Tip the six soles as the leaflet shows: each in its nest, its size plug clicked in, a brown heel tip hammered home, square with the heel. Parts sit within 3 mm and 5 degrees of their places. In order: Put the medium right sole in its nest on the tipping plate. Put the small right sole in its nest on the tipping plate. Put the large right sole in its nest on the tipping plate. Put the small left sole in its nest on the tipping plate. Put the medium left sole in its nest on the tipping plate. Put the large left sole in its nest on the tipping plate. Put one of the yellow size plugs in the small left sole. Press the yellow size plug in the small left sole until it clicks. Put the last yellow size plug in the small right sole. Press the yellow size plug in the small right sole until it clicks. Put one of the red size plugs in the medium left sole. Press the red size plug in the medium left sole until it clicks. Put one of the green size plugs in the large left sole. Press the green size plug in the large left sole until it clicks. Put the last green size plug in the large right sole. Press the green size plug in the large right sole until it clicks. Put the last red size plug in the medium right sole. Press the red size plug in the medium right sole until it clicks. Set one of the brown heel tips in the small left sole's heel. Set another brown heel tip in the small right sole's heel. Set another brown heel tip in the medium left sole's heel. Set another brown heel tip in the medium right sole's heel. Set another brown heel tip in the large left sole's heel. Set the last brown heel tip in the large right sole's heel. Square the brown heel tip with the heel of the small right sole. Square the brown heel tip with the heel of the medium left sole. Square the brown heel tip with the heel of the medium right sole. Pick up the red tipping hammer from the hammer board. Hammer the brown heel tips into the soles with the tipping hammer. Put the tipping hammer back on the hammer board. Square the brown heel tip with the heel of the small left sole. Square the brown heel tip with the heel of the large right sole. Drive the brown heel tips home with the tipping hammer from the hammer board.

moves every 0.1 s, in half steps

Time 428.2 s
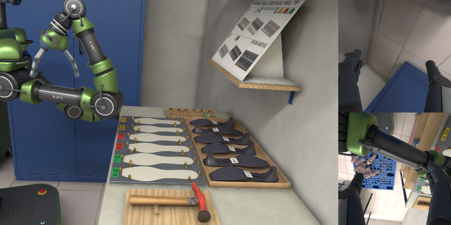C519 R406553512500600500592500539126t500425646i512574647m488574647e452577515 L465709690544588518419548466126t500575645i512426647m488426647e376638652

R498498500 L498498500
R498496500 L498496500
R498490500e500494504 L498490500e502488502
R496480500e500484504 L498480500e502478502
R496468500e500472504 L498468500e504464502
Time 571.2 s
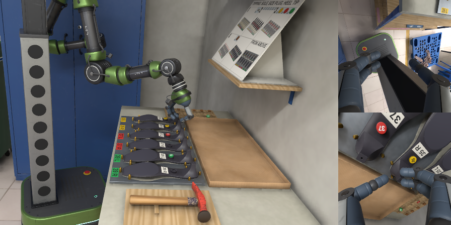C519 R522603554499598520421487560021t500481630i512518631m488518631e429564581 L412587655516591461496461408058t500539646i512463647m488463647e319553679

R520500641516470498500
R520500641517470496500
R520500641515470495500
R523500640515472495500
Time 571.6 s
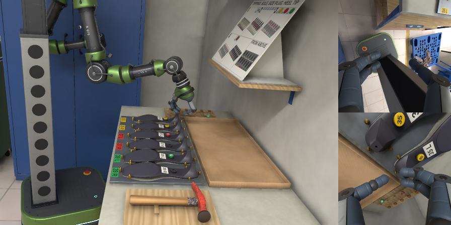C519 R526603577497596527412484545021t500481630i512518631m488518631e429564583 L412587655516591461496461408058t500539646i512463647m488463647e319553678

R523500640514472497500
R523502640514470497500
R521502639514470497500
R522506637514470497500
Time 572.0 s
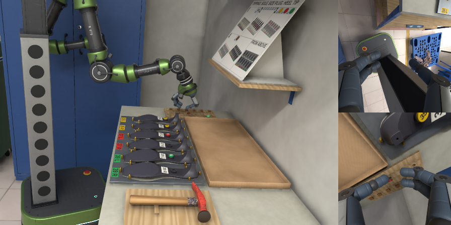C519 R530604599493594533406483528021t500481630i512518631m488518631e432563586 L412587655516591461496461408058t500539646i512463647m488463647e319553678

R520514630514472497500
R516528609512478496500
R510544573510486497500
R504544540507492498500
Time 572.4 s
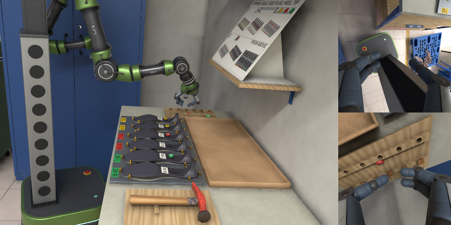C519 R533608618490592538403483514021t500481630i512518631m488518631e436562589 L412587655516591461496461408058t500539646i512463647m488463647e319553678

R501532515
hold
hold
hold
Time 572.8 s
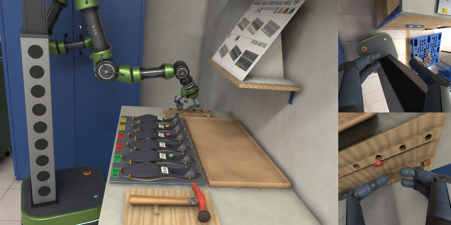C519 R533612620489591540402483513021t500481630i512518631m488518631e436562589 L412587655516591461496461408058t500539646i512463647m488463647e319553678

hold
R498474499
R498452499
R500434500
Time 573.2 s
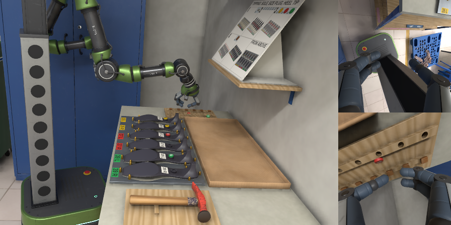C519 R533608620489591540402483513021t500481630i512518631m488518631e436562589 L412587655515591461496461408058t500539646i512463647m488463647e319553678

R497434501
R497452501
hold
hold
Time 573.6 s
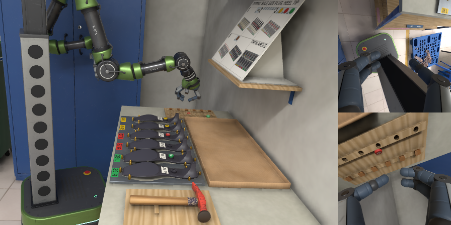C519 R533601620490591540402483513021t500481630i512518631m488518631e437562590 L412587655515591461496461408058t500539646i512463647m488463647e319553678

R498496499
hold
R498498499
R510500502
R534504507500504500500
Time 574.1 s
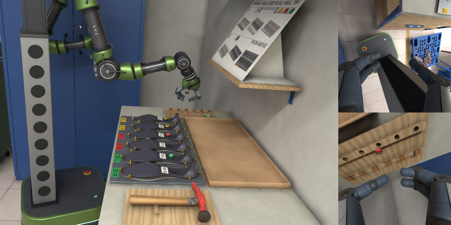C519 R534601620489591540402483513021t500481630i512518631m488518631e438562590 L412587655516591461496461408058t500539646i512463647m488463647e319553678

R563510514498508499500
R593514519498510499500
R609518519498512499500
R610520510500512500500
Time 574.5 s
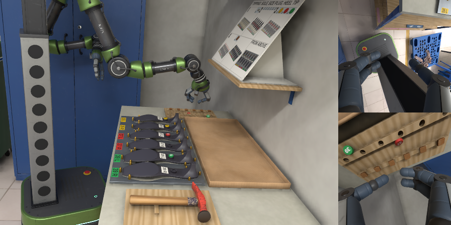C519 R549603623491591540403483518021t500481630i512518631m488518631e449557592 L412587655516591461496461408058t500539646i512463647m488463647e319553678

R592518491
R568514464
R548510443499504497500
R536512430
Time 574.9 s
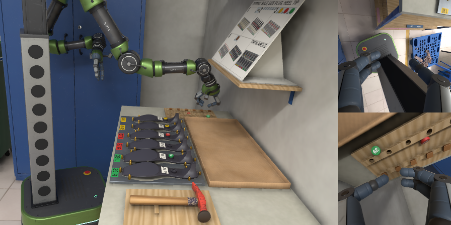C519 R559606619492591540404482521021t500481630i512518631m488518631e461551591 L412587655516591461496461408058t500539646i512463647m488463647e319553679

R527520437
R517532455
R509534476
R502524488
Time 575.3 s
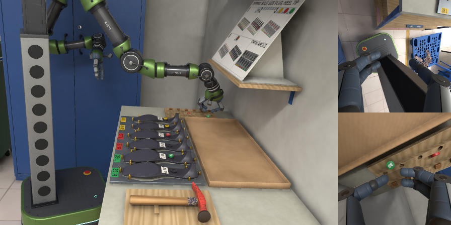C519 R563610611493591540404483521021t500481630i512518631m488518631e464549589 L412587655516591461496461408058t500539646i512463647m488463647e319553678

hold
hold
hold
hold
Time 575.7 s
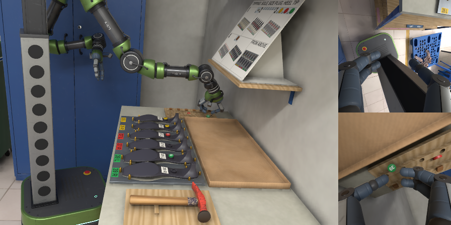C519 R563612610493592540404483522021t500481630i512518631m488518631e464549588 L412587655516591461496461408058t500539646i512463647m488463647e319553679

R500506500
R500516500501498498500
R500524500
R500524500
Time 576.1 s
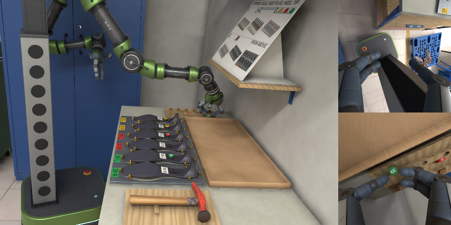C519 R564614610493591540404484521021t500481630i512518631m488518631e465549588 L412587655515591461496461408058t500539646i512463647m488463647e319553679

R500516500
R497508501
hold
hold
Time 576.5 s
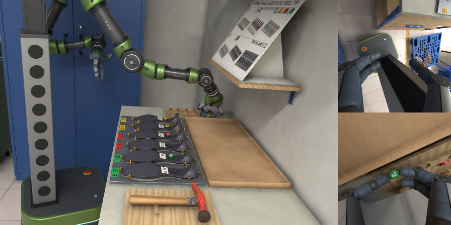C519 R564616610493591540404484521021t500481630i512518631m488518631e465549588 L412587655516591461496461408058t500539646i512463647m488463647e319553679

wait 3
Rt500505500i500495500m500495500
hold
Rt500505500i500495500m500495500
Rt500505500i500495500m500495500
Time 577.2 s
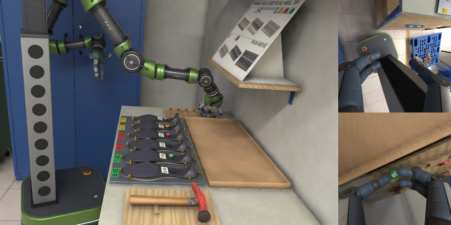C519 R564616610493591540404484521012t500485630i512514631m488514631e465549588 L412587655515591461496461408058t500539646i512463647m488463647e319553679

Rt500501500i500499500m500495500
Ri500500499m500495500
Rm500495500
Rm500495500
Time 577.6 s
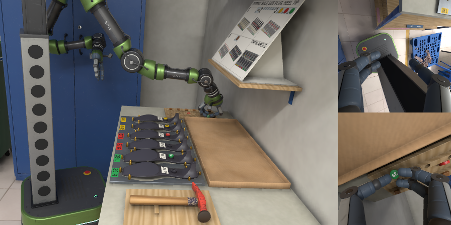C519 R564616610493591540404484521009t500486630i512514631m488509631e465549588 L412587655516591461496461408058t500539646i512463647m488463647e319553679

Rt500502499i500499499m500500499
Rt500504498i500497499m500500499
R498488499t500503498
R498468499t500502499
